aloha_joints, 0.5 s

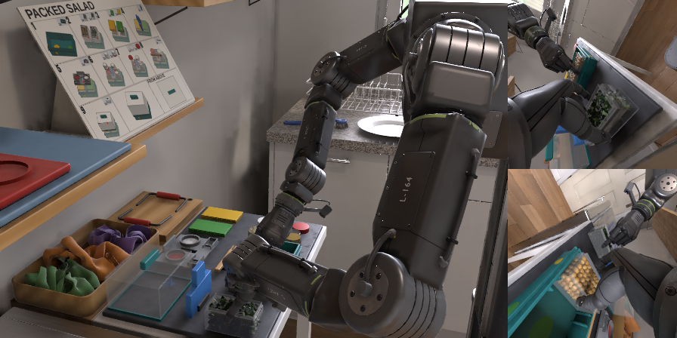R joints 58 40 -117 107 -6 -26 33, 377 -59 62, 42 -1 -91, 6 100 1, 34, tips 13 7 104, 12 70 105, 6 38 52, -9 36 47, -18 35 43. L joints 9 42 -47 102 60 -39 -74, 394 115 57, 42 -4 -91, 10 100 0, 44, tips 13 -1 105, 13 -78 105, 5 -37 63, -9 -33 55, -18 -33 50. Torso joints 937. Base. Camera 160 960 684, 22 -90 -37, -97 -23 1
[0.150, 0.730, -0.823, 1.786, 1.039, -0.677, -1.298, 0.55, 0.013, -0.001, 0.105, 0.013, -0.078, 0.105, 0.005, -0.037, 0.063, -0.009, -0.033, 0.055, -0.018, -0.033, 0.050, 1.007, 0.698, -2.044, 1.870, -0.107, -0.455, 0.581, 0.42, 0.013, 0.007, 0.104, 0.012, 0.070, 0.105, 0.006, 0.038, 0.052, -0.009, 0.036, 0.047, -0.018, 0.035, 0.043, 0.937, 0.000, 0.000, 0.000]

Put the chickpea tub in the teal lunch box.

[0.151, 0.729, -0.823, 1.785, 1.039, -0.677, -1.298, 0.45, 0.013, -0.005, 0.105, 0.013, -0.069, 0.105, 0.005, -0.037, 0.063, -0.009, -0.033, 0.055, -0.018, -0.033, 0.051, 1.011, 0.698, -2.047, 1.873, -0.106, -0.458, 0.582, 0.45, 0.013, 0.006, 0.104, 0.012, 0.071, 0.105, 0.006, 0.038, 0.052, -0.009, 0.035, 0.047, -0.018, 0.035, 0.043, 0.937, 0.000, 0.000, 0.000]
